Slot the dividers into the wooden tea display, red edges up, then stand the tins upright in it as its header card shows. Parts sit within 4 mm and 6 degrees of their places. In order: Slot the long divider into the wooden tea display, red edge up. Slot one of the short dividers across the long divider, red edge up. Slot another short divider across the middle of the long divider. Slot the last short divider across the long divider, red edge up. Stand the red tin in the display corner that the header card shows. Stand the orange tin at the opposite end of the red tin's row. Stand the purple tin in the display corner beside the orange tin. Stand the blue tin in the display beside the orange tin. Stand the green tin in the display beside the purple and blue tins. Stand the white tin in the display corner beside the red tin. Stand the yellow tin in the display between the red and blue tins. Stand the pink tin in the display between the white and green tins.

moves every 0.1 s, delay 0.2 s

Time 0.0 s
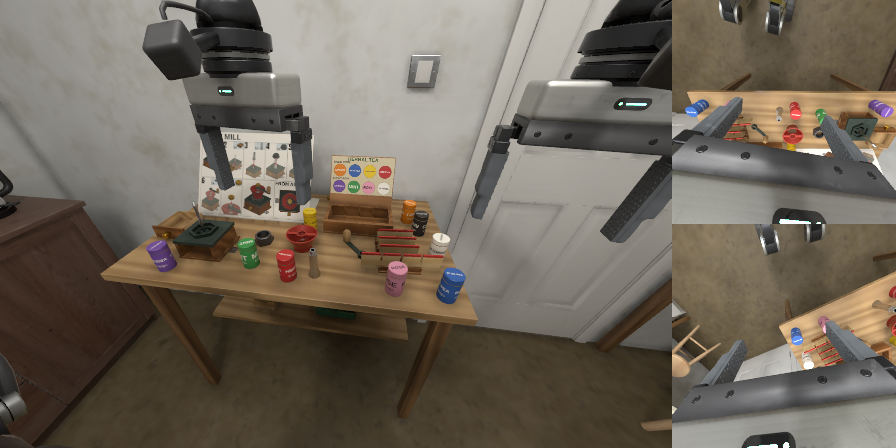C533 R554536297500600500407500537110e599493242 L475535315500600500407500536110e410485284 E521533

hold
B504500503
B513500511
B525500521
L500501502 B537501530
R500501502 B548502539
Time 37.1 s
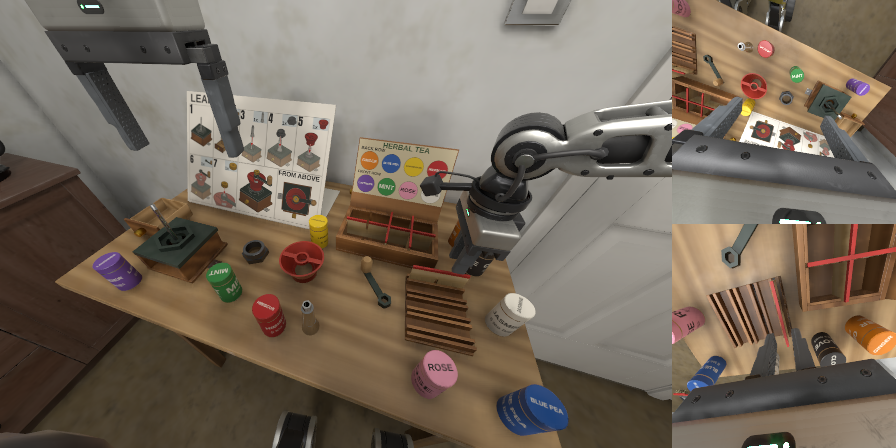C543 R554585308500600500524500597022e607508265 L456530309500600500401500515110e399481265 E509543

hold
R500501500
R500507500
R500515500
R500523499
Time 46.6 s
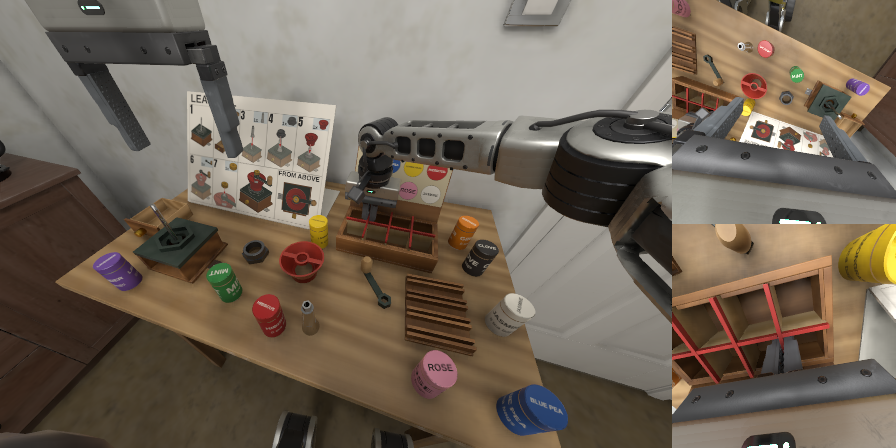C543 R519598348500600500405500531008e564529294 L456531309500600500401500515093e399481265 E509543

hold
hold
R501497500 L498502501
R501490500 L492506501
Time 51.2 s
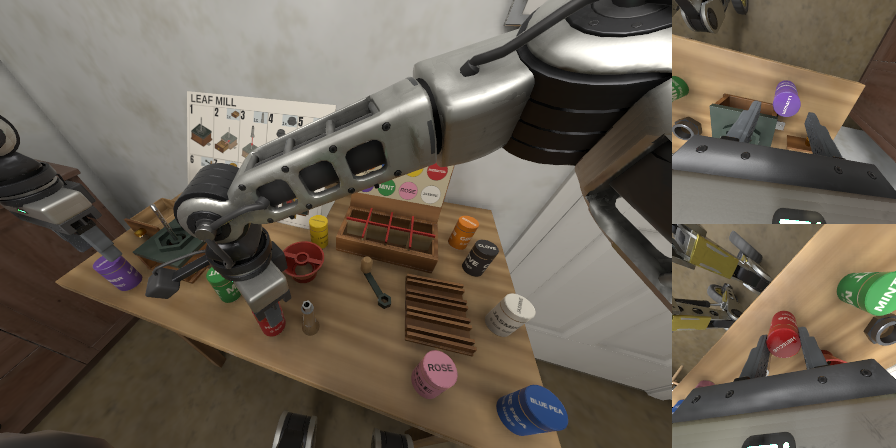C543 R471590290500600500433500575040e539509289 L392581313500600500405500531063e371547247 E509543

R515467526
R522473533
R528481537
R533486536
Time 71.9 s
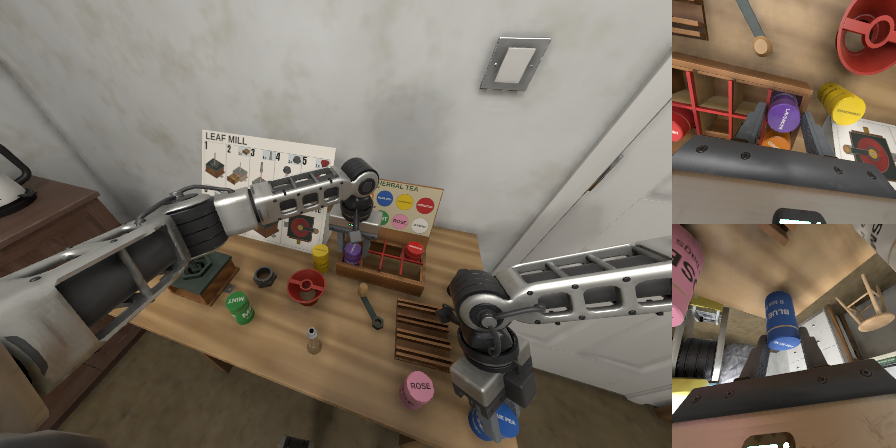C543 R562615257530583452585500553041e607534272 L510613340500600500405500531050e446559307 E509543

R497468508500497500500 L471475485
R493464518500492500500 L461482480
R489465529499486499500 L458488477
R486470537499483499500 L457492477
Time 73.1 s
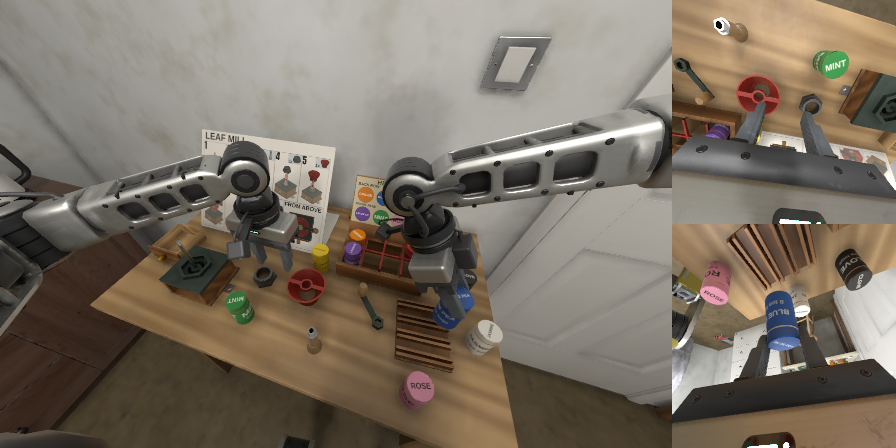C543 R549586293551582474545500589040e584514285 L465597316500600501405500531050e398553292 E509543

R481495547501481500500e470498507 L470515484
R481498548501481501500 L480517490
R481501549500481501500 L491517495
R481505549500481500500 L498512499
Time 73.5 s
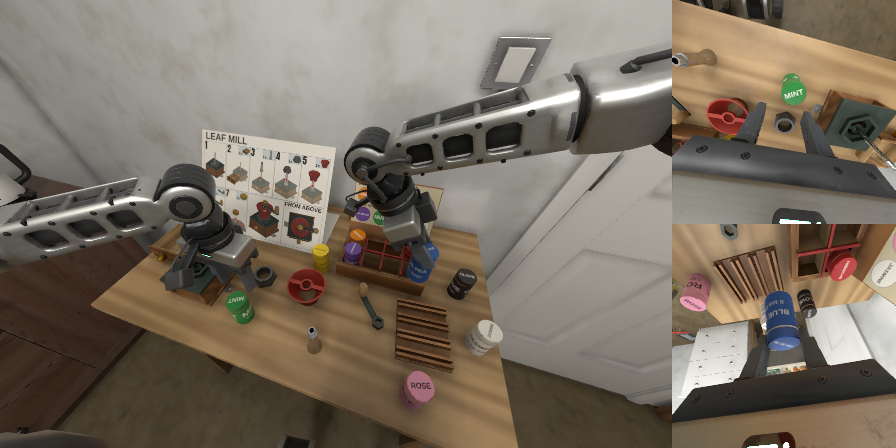C543 R541582314556582489518500598040e569511289 L449601308500600501405500531050e383549278 E509543

R481509549501481500500 L500506500
R482512545501484500500
R484516539501489500500
R489518528501494500500
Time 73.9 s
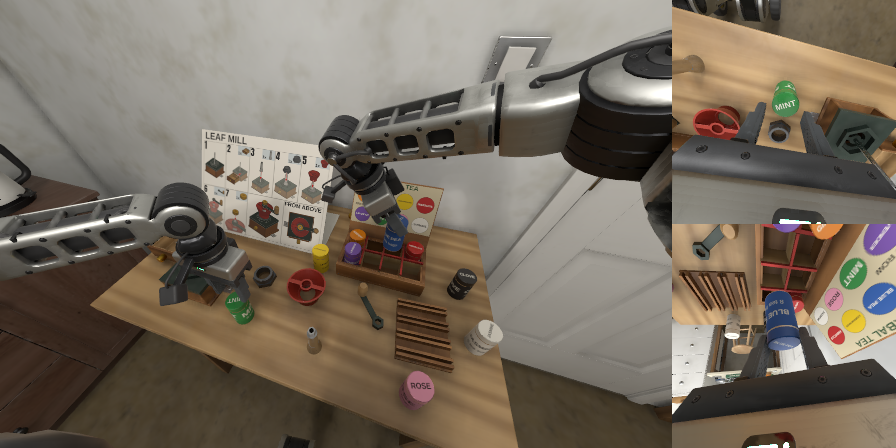C543 R532584335556582505490501600040e556516292 L447606306500600500405500531050e382549275 E509543

R494517515
R499513505
R500507501
hold
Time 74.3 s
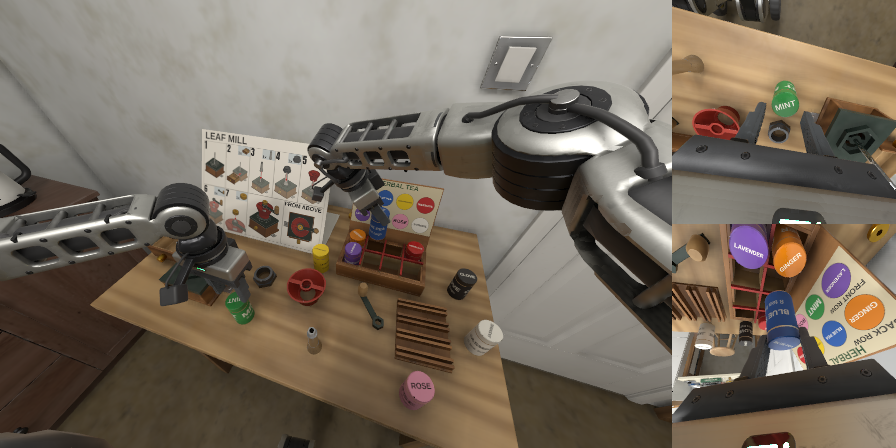C543 R527590348556582511480500598040e546524293 L447606306500600500405500531050e382549275 E509543

hold
hold
R501508500
R502518500
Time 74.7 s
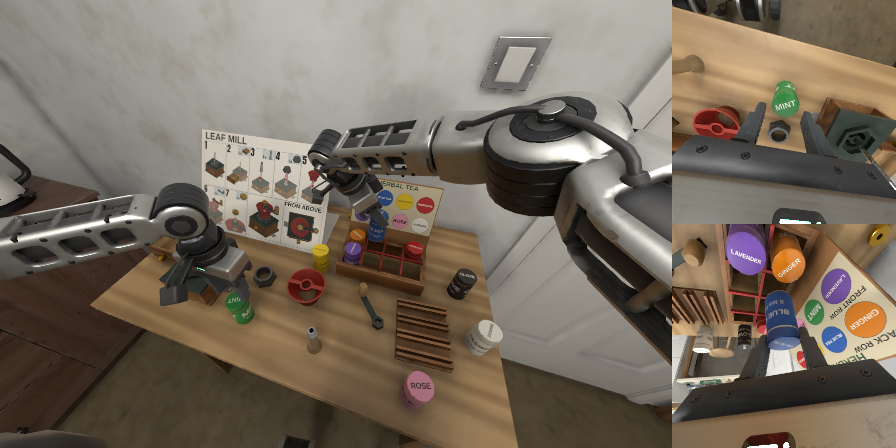C543 R527592348556582512480500598040e546526293 L447606306500600500405500531050e382549275 E509543

R502530499
R500536500
R500534500
R499527500e496523499
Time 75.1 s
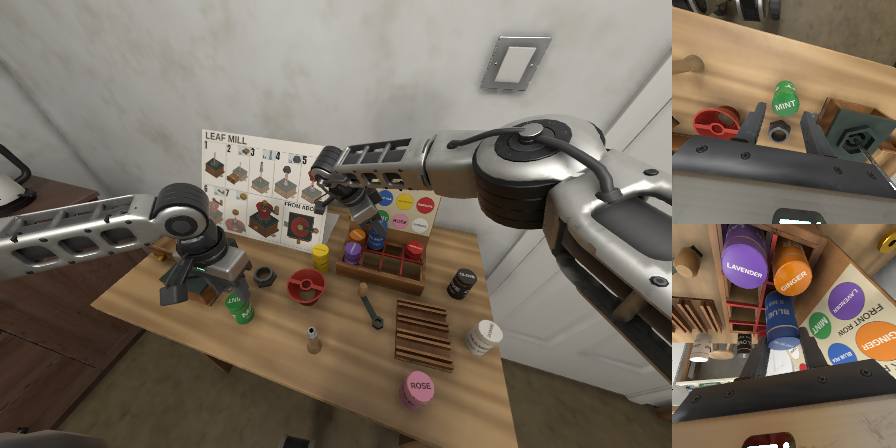C543 R528602348556582511480500598040e545530294 L447606306500600500405500531050e382549275 E509543

R500519500e499519499
R500512500e500513499
R500505500
hold
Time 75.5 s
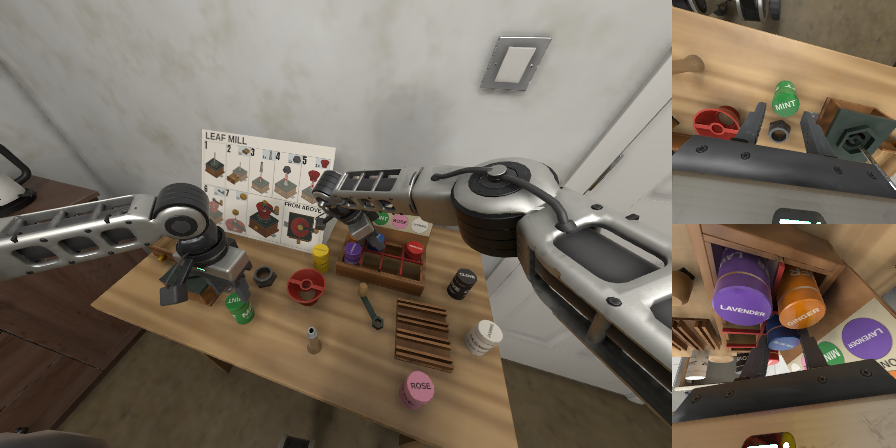C543 R528612348556582511480500598040e543540293 L447606306500600500405500531050e382549275 E509543

hold
L499508500500499500513
L498516499
L498520499
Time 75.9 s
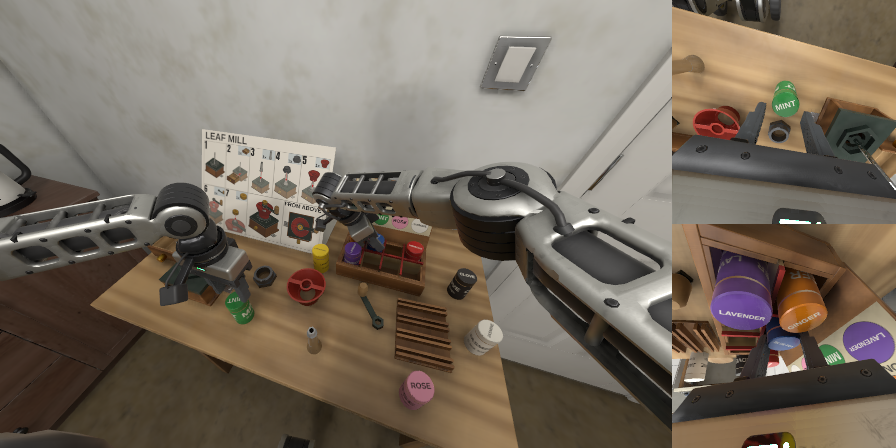C543 R528613348556582512480500598040e543541293 L447606307500600500405500531050e382549275 E509543

L499520499
L500515500
L500509500
hold
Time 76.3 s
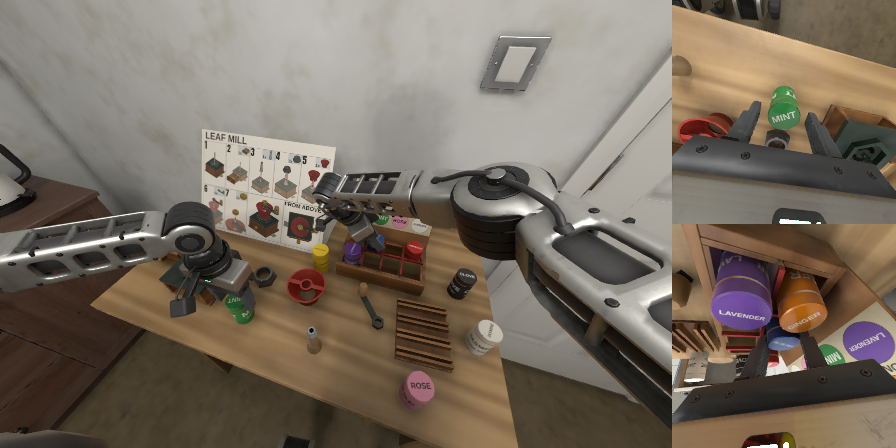C543 R528613348556582512480500598040e543541293 L446615306500600500405500531063e382552274 E509543

hold
hold
R500501500500500500510 L500500500500500500471
R500501500500500500509
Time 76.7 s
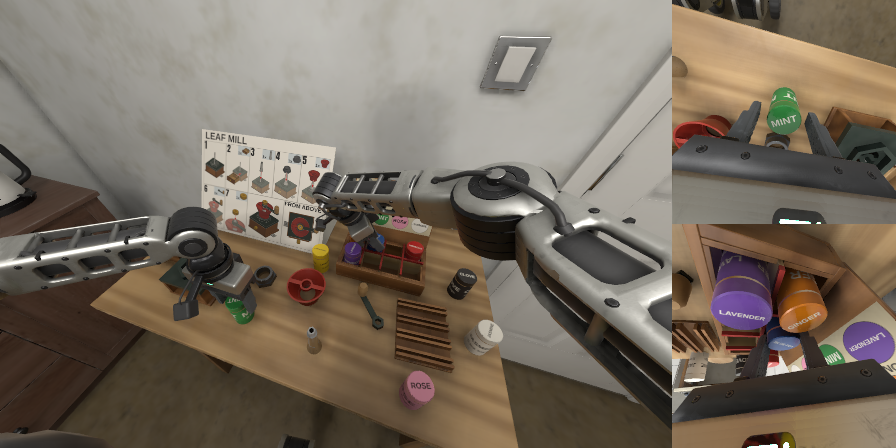C543 R528613348556582512480500598040e543541293 L446616306500600500405500531063e382552274 E509543

R500500500
hold
R500495500
R500488500
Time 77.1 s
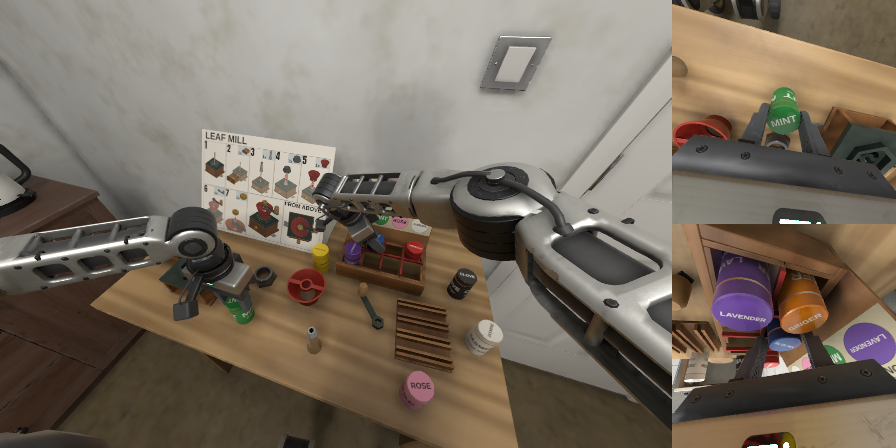C543 R527613348556582512480500598049e543541293 L446616306500600500405500531041e382552274 E509543

R502480498 L500496500500500500490
R506472493499499501500 L500488501
R512471486499498504500 L506480503
R520476477498496507500 L515475506500498500500
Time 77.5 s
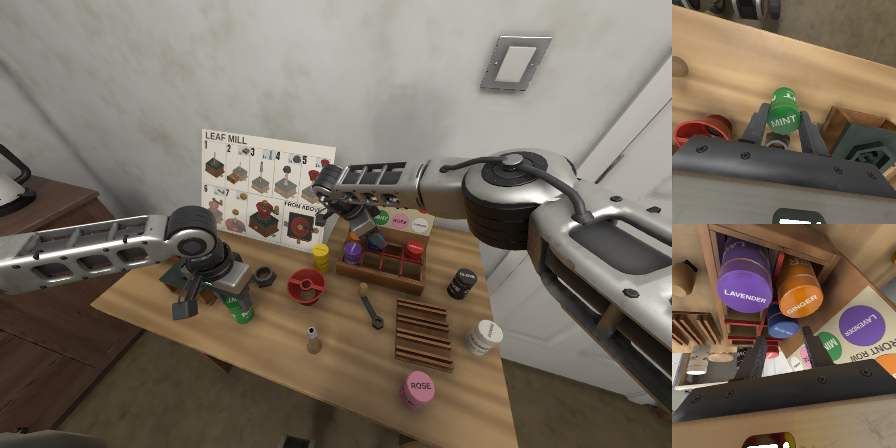C543 R528607347556582512480500598049e545537294 L446615306500600500405500531041e382552274 E509543

R526483469497495509500 L526473510500495500500e519501526
R529487464496494511500 L536473514500491501500
R530491461496493512500 L542475517500487501500
R531493460495493512500 L546477518500484500500
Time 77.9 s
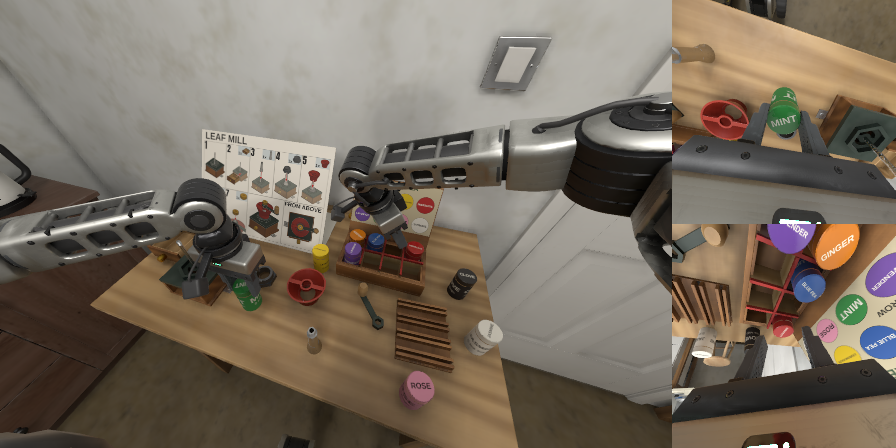C543 R537597336545588513473500596049e566525293 L454604309500600500403500525041e386552280 E509543

R530495460495493512500 L547478518500484499500
R530498460495493512500 L547478518500484500500e543489533
R531501459494493512500 L547479518500484500500e542479530
R532503459493492512500 L548480519501484500500e544476526
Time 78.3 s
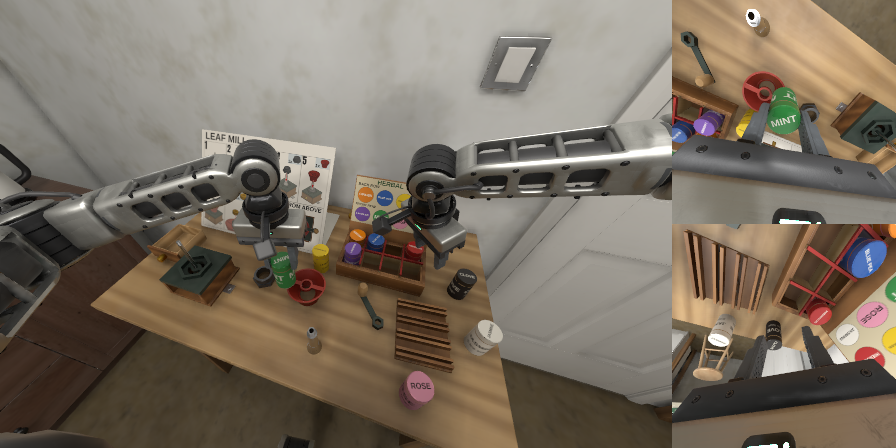C543 R550594319527596512463499593049e593520282 L474594317500600500400500502041e404554296 E509543

R531506460493492511500 L548484519501484500500e547481521
R530510461494493510500 L549488520500483499500
R528514464494494509500 L550494520500484499500
R523519470495496507500 L550501520501485500500
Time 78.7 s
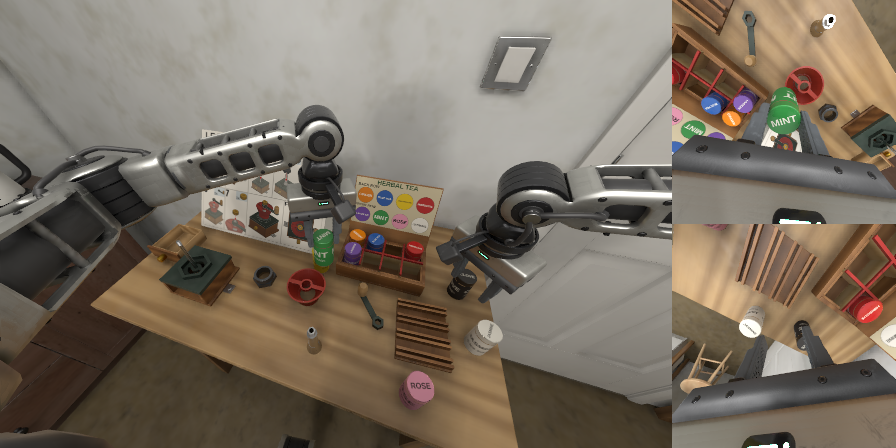C543 R563596301509599505452500588049e614522262 L495586325499600500403499478041e424545308 E509543

R517521479 L547508519501486500500
R509518490499499501500 L539514517501490499500
R503513497 L528517513501495499500
R500507500 L515517507
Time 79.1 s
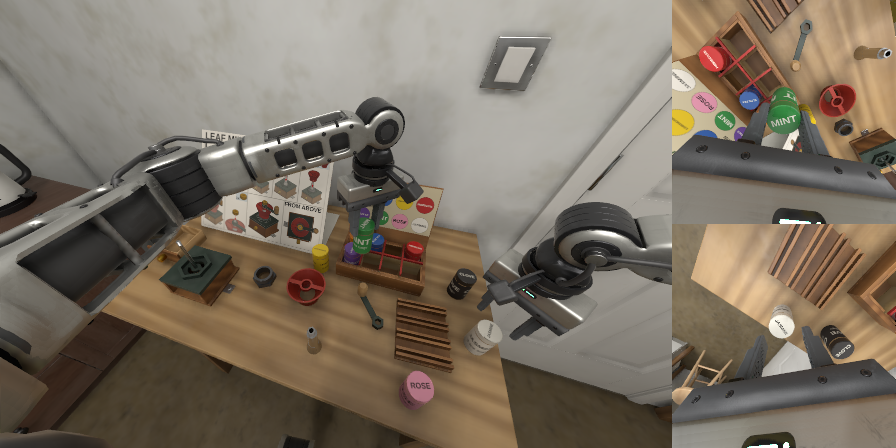C543 R572604290500600500447500585049e624528244 L516587333499600499410499457041e447543311 E509543

L506514503
L501507501
hold
hold
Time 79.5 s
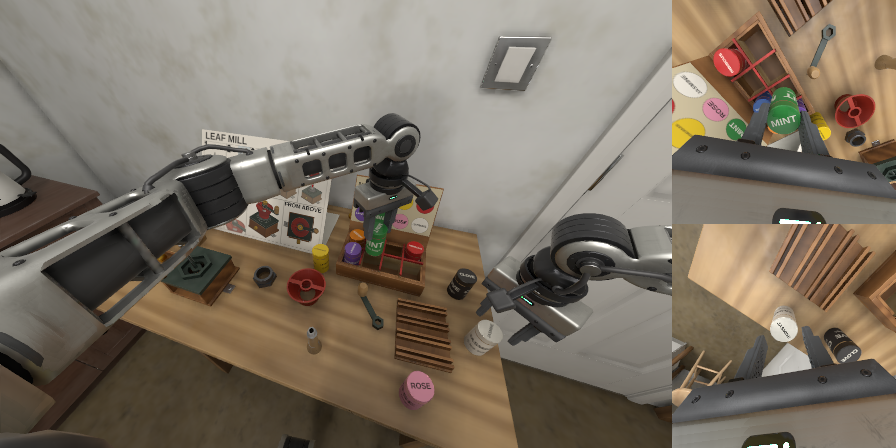C543 R572606289500600500447500585049e624530244 L523594336500600500411500454041e456546310 E509543

L498509500
L497519500
L498530500
L500536501e501513497
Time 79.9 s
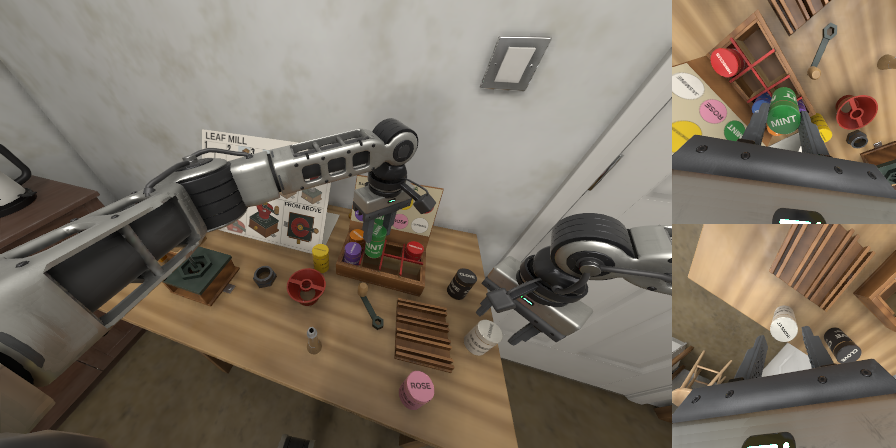C543 R572606289500600500447500585049e624530244 L522596336500600500411500455041e456547310 E509543

L500534500
L500527500
L500518500
L500511500
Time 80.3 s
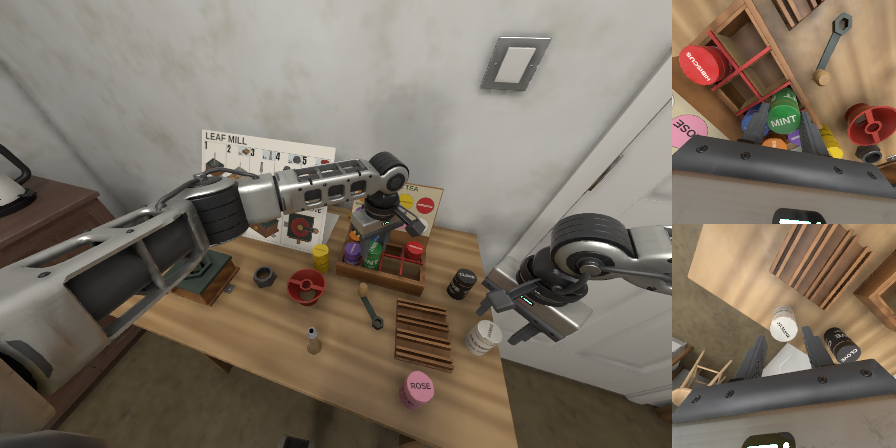C543 R572606289500600500447500585049e624530244 L522611336500600500411500455041e456553308 E509543

L500505500
hold
hold
R501508500500500500513
R501517500
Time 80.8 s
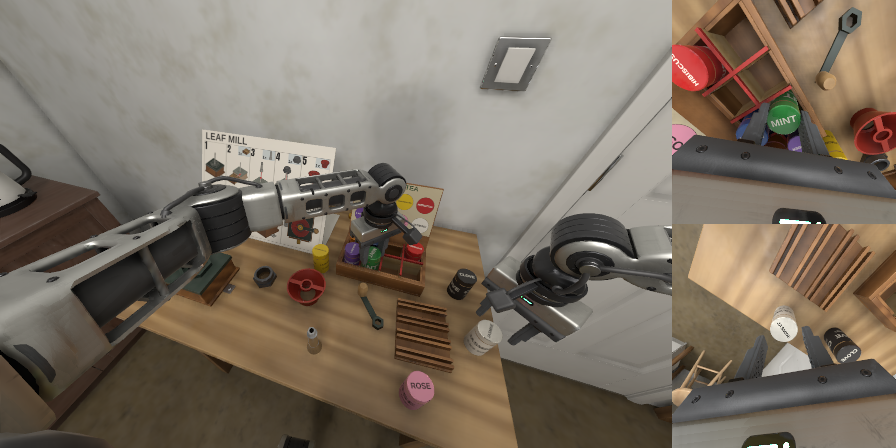C543 R572606289500600500447500585049e624530244 L522615336500600500411500455041e456555307 E509543

R500521500
R500520500
R500514500e498503504
R500508500e499499503
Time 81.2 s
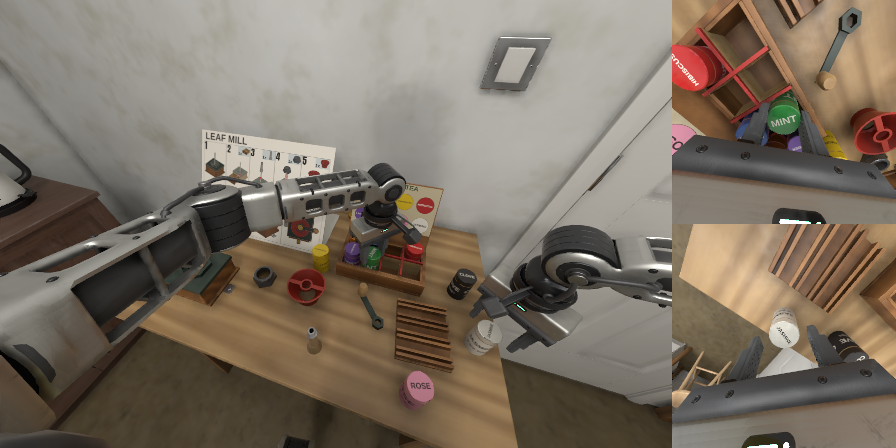C543 R573612289500600500447500585062e624532245 L522615336500600500411500455041e456555307 E509543

R500503500
R500501500
hold
hold
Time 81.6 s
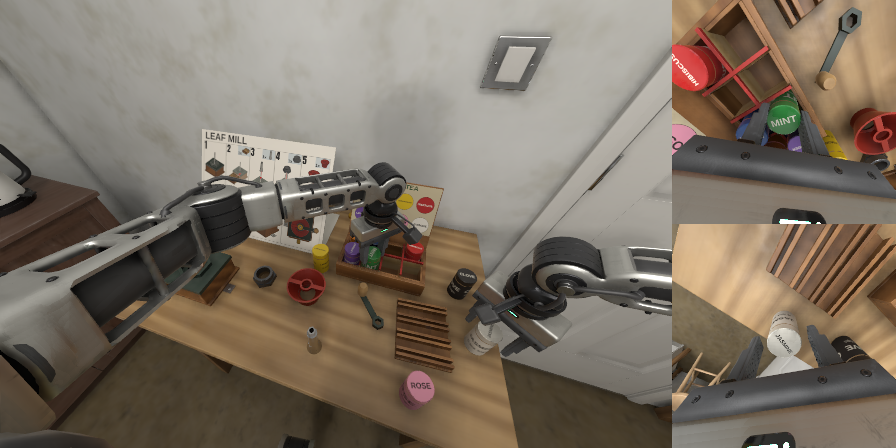C543 R573616289500600500447500585062e623532247 L522615336500600500411500455041e456555307 E509543

R500500500500500500471 L500501500500500500510
L500501500500500500509
hold
hold
R500496500 L500495500
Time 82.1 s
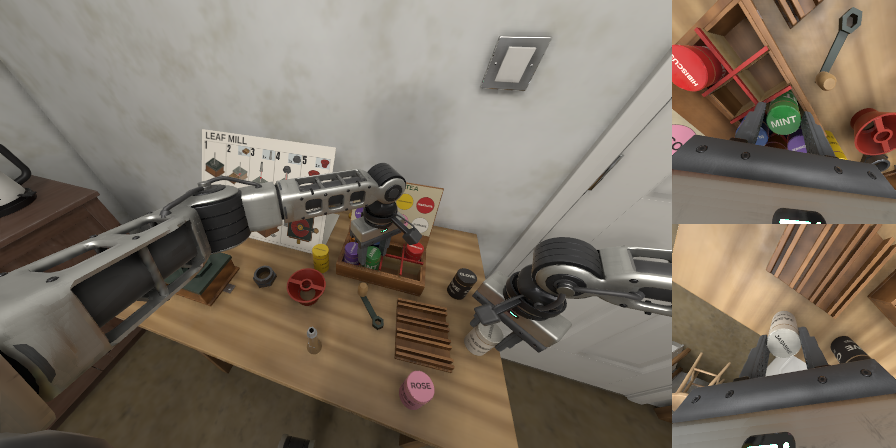C543 R573616289500600500447500585041e623532247 L522615336500600500411500455050e456555307 E509543

R500490500 L500488500
R497481504500500500490 L497479499
R493474510 L491471497
R488470518 L480468493
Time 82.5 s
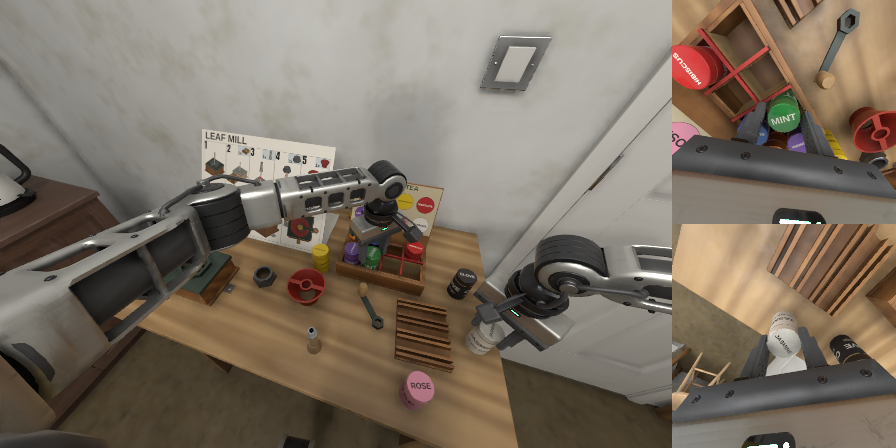C543 R573614289500600500447500585041e623532246 L522612336500600500411500455050e456554308 E509543

R482470525500499500500 L466471489499501500500
R478472530 L457475486499502500500e455490502
R477474533500499500500 L454480484500503501500
R477475534500498500500 L453482483500503501500
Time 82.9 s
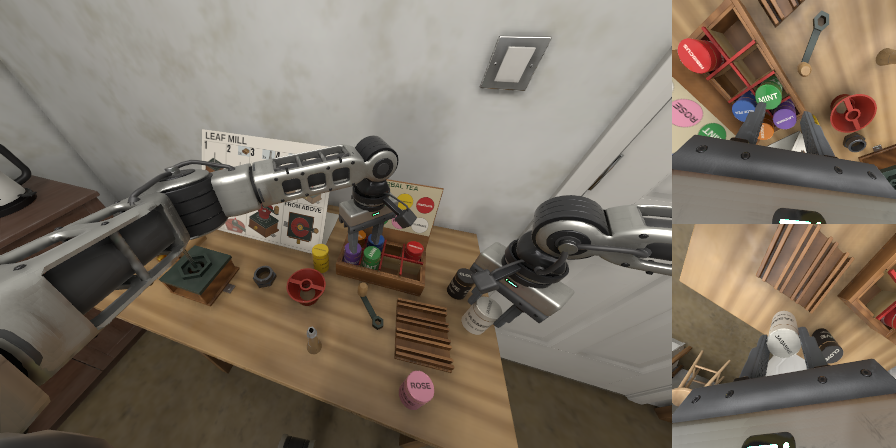C543 R568602297500600500447500585040e621527252 L513600333500600500411500455050e445550310 E509543

R476476534 L453482483499503500500
R475480535500499500500 L452482483499503500500
R474486536e471492529 L452483483499503500500
R476496534501499500500e470495527 L451487483499503501500
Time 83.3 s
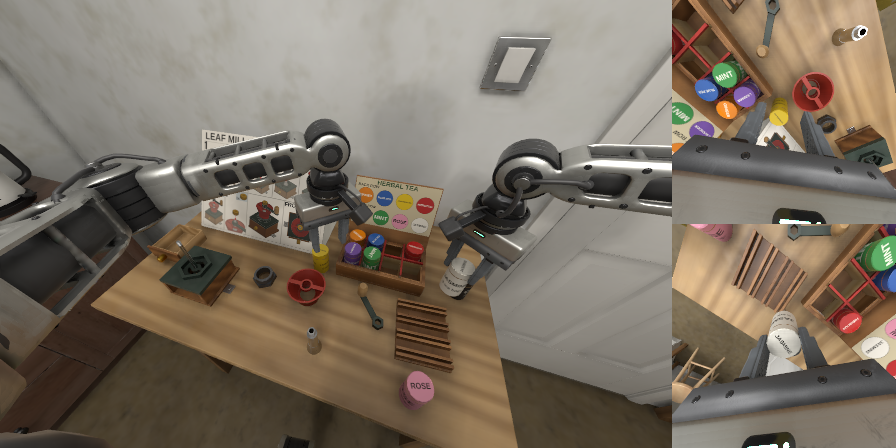C543 R558591311500600499445501584040e611522266 L493591326500600501409500459050e424547308 E509543

R480507529501499500500 L451491483499503501500
R486513520 L450497483499503500500
R494515510 L450504482e454494464
R499511503 L454508483500502500500
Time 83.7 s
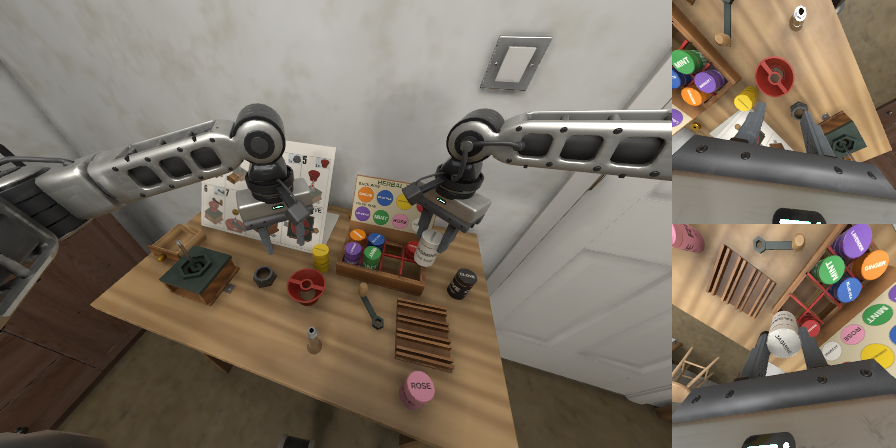C543 R547589326500600499444501583040e599521278 L472585319500600500407500463050e404545299 E509543

L461510486
L470510490
R500500500 L480509493
L489506496
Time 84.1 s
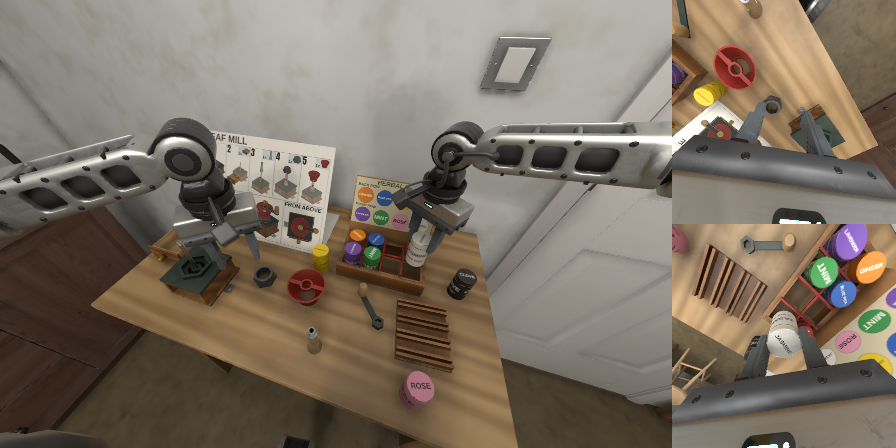C543 R546594329500600500444500583040e597523280 L452588312500600501406501466050e386543283 E509543

L495503499
L499501500
hold
hold
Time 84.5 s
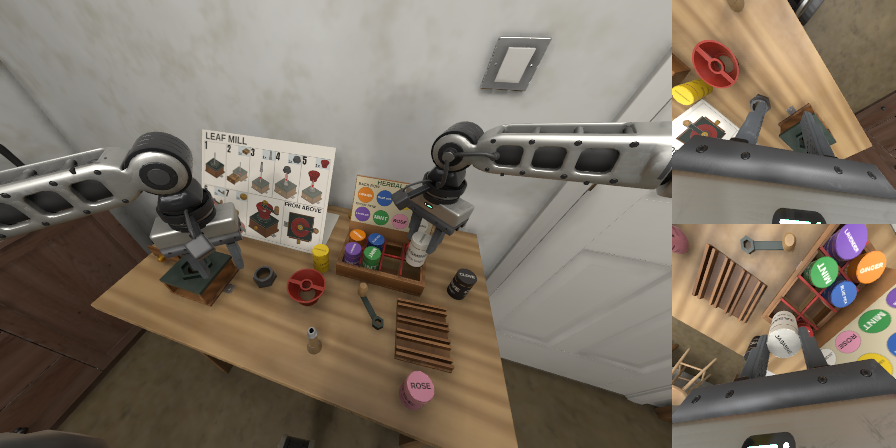C543 R546594328500600500444500583040e597523280 L446591310500600500406500466050e382542277 E509543

R501509499
R502519499
R502530499
R501535500
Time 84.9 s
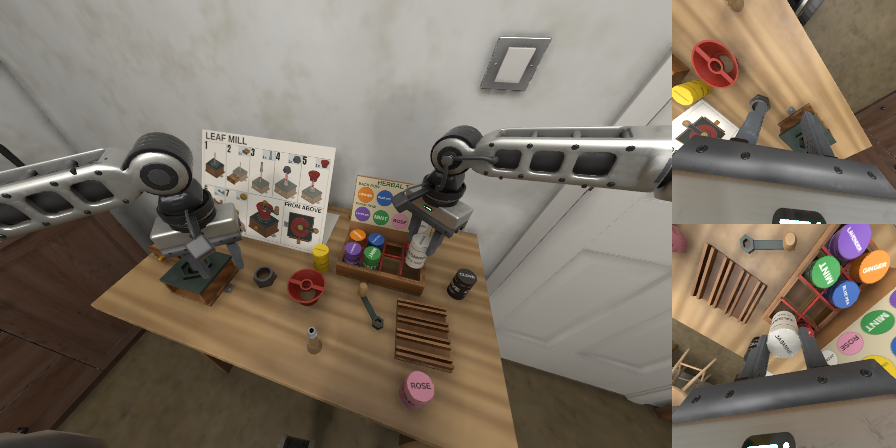C543 R546596328500600500444500583040e597524280 L446591310500600500406500466050e382542277 E509543

R500534500
R499527500
R499518500
R500511500
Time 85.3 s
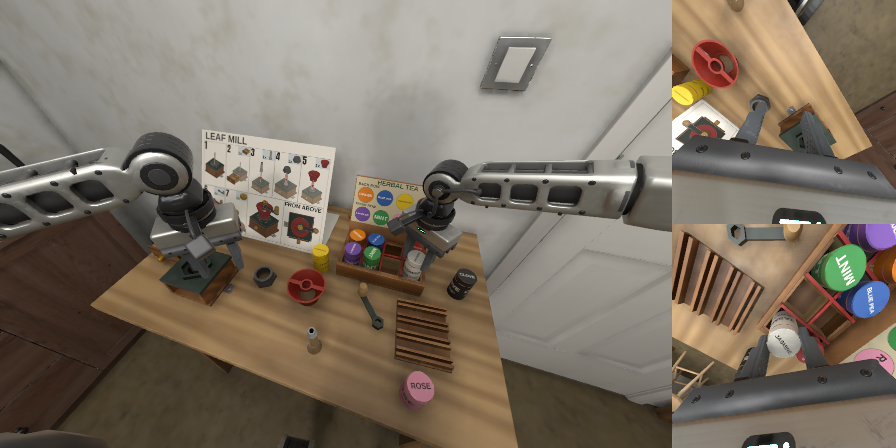C543 R546611328500600500444501583040e596531281 L446591310500600500406500466050e382542277 E509543

hold
R500501500
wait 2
R500500500500500500510 L500500500500501500513
R500500500500500500509
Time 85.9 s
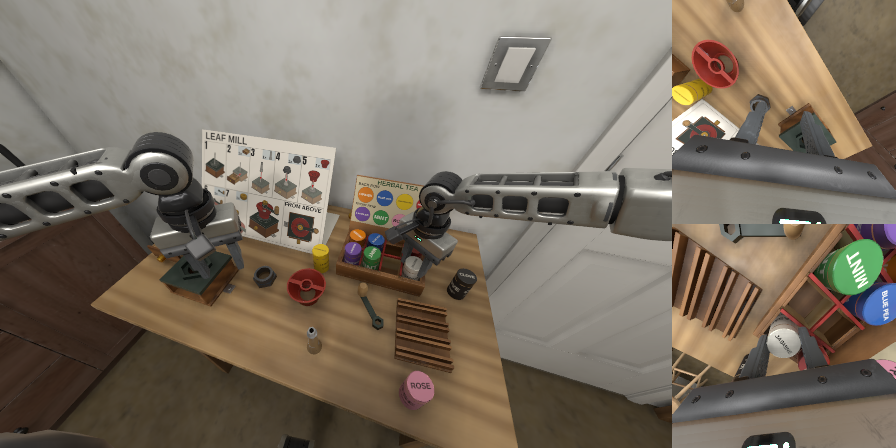C543 R546615328500600500444500583040e595534282 L446591310500600500406500466050e382542277 E509543

hold
hold
R500496500 L504501502
R500489500 L510502507
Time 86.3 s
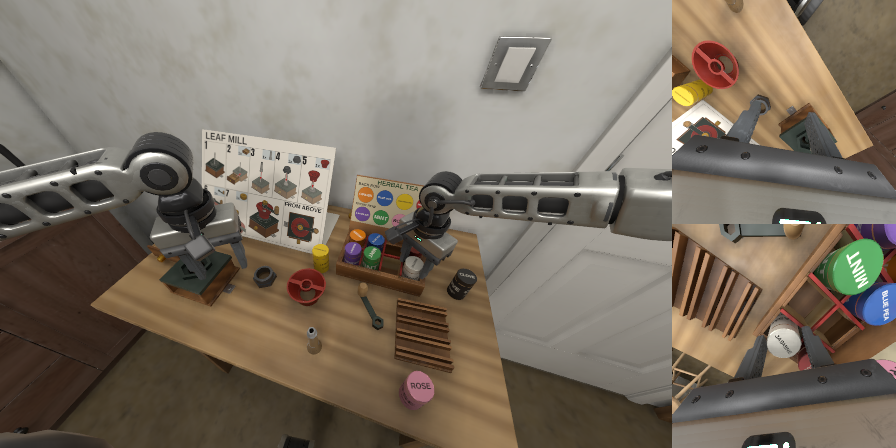C543 R546615328500600500444500583049e595534282 L446591310500600500406500467063e382542277 E509543

R502480499 L518504513500499501500
R506472496 L526505518501499501500
R516469490500498500500 L533505523503499501500
R528472481500496500500 L539504528505499501500
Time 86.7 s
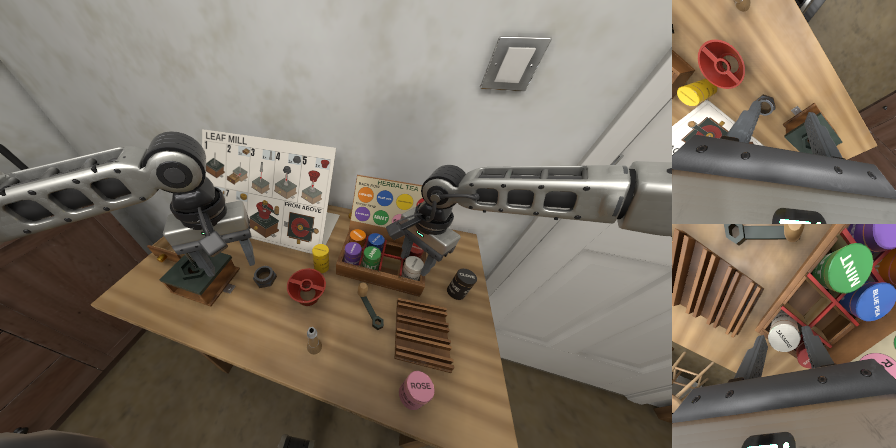C543 R547610328500600500444500583049e596532281 L450592313500600500406500466063e386544282 E509543

R536477476500495500500e532485469 L543504530505499502500e539504533
R539481474500494500500 L543504530505499502500
R539483473499493500500 L542506531505499502500
R539484472499493500500 L542511530505499502500
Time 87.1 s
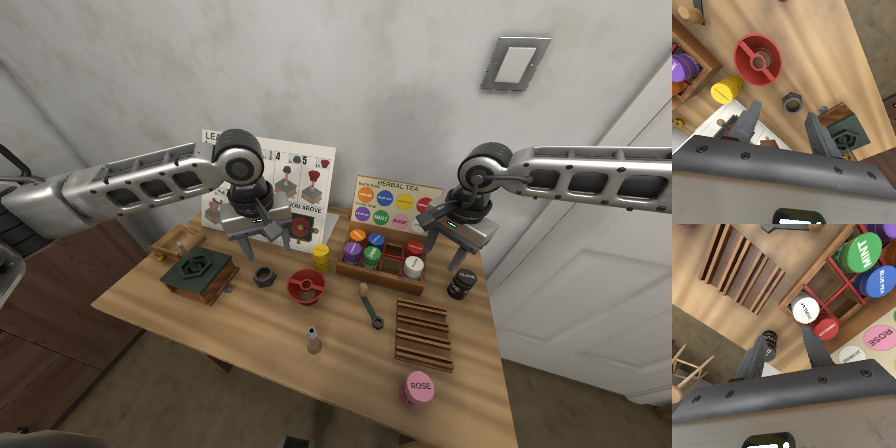C543 R557598321500600501440500580049e607525271 L467594324497600505406499465063e401547296 E509543

R539484473499493500500 L538515527505499501500
R540483473500494500500 L530519521504499500500
R540486472500494500500 L518521513
R541491472499493499500 L508519506501500500500
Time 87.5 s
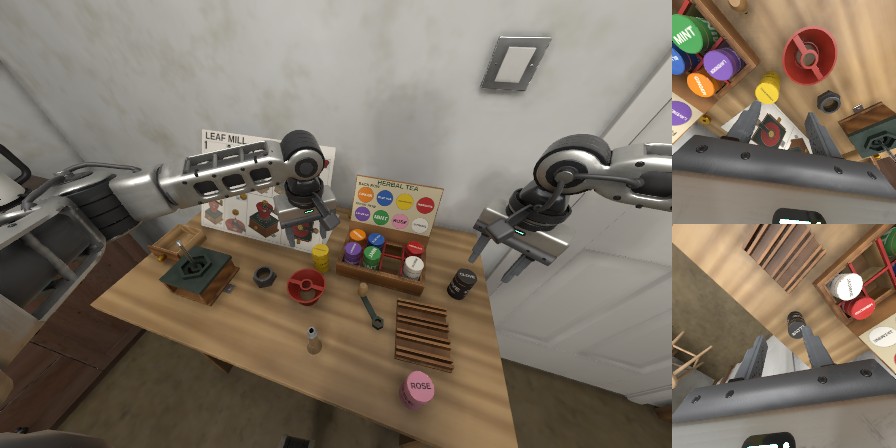C543 R574590308500600500432500573049e619523253 L485598337494599512407499463063e420549306 E509543

R541496472499493499500 L502513502
R541502472500494500500 L500506500
R539507474500495500500
R533509478499496500500
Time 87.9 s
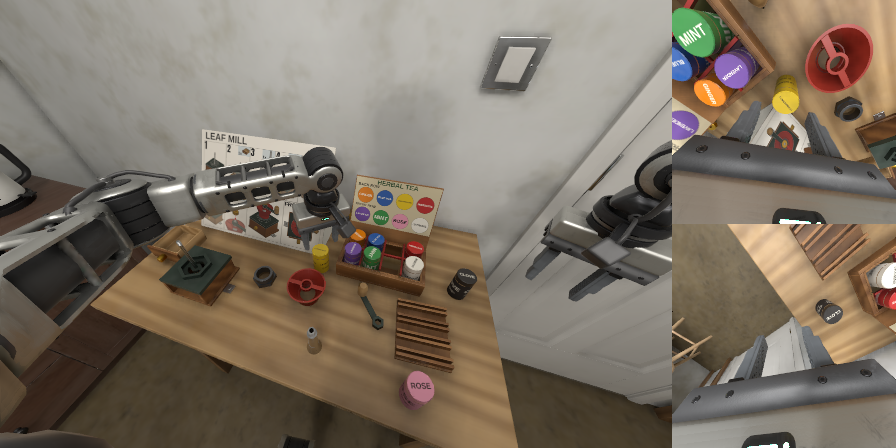C543 R592586296500600500425500566049e627527233 L490606340494599514407499463063e426553307 E509543

R525509483
R517508488500499499500
R510505493
R504502498
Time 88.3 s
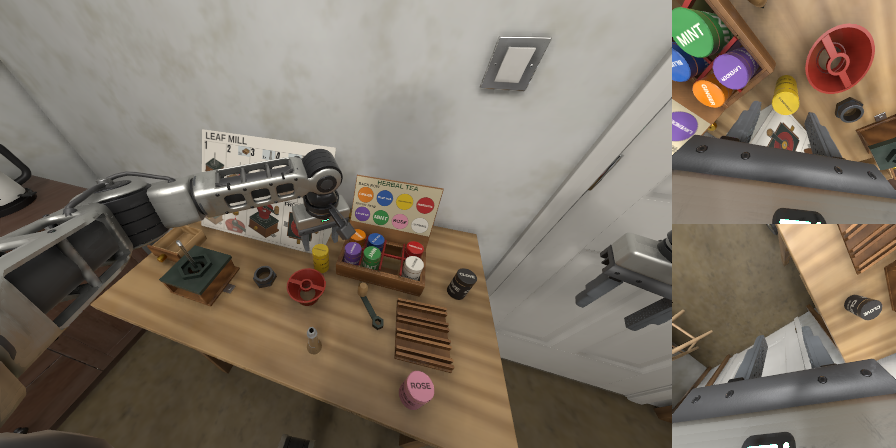C543 R606589286499600500421499561049e628532217 L490606340494599514407500463063e426553307 E509543

hold
hold
hold
L499508501
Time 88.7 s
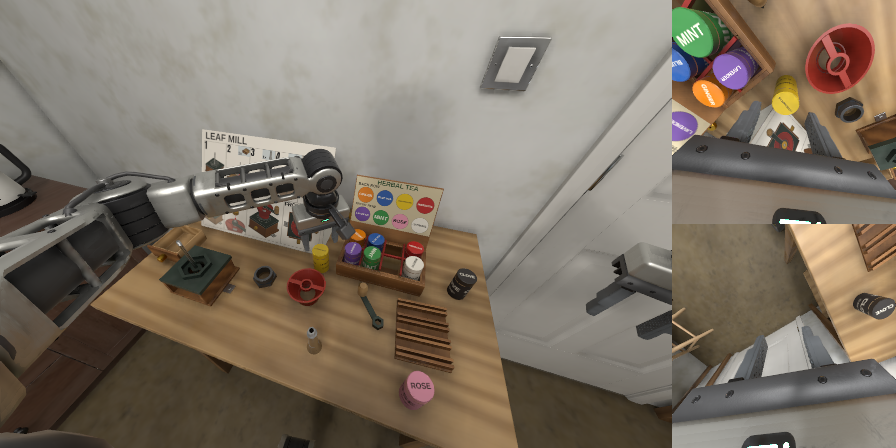C543 R609591284500600500421500561049e628533215 L490606340494599514407500463063e426553307 E509543

R500500500 L498516501
L498521500
L499520500
L500515500
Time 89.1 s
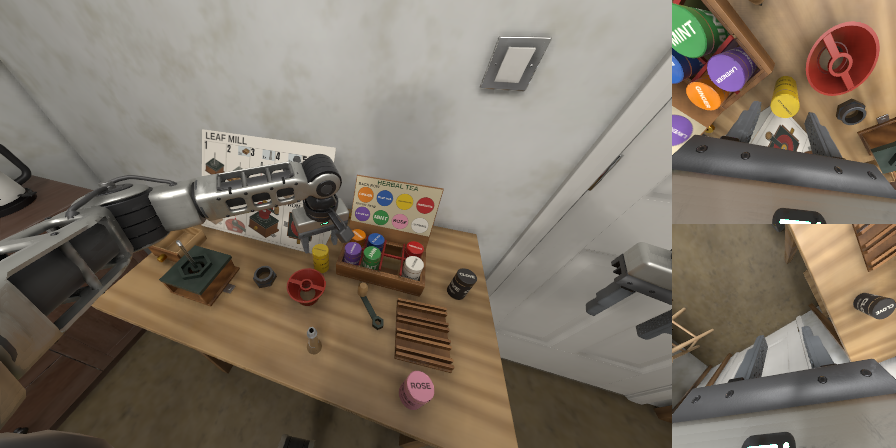C543 R609591284500600500421500561049e628533215 L489610341494599514407500463063e426555306 E509543

L501508500
hold
L500501500
hold
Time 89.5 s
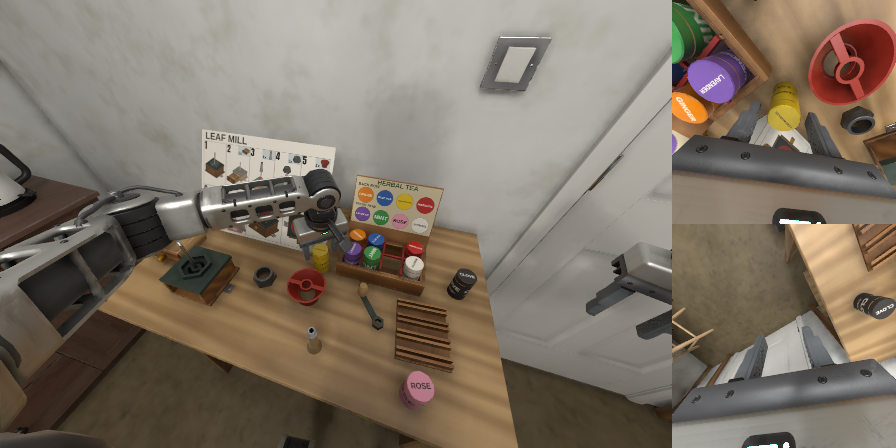C543 R609591284500600500421500561049e628533215 L489616341494599514407500463063e426558305 E509543

hold
L500500500500500500471
hold
hold
hold
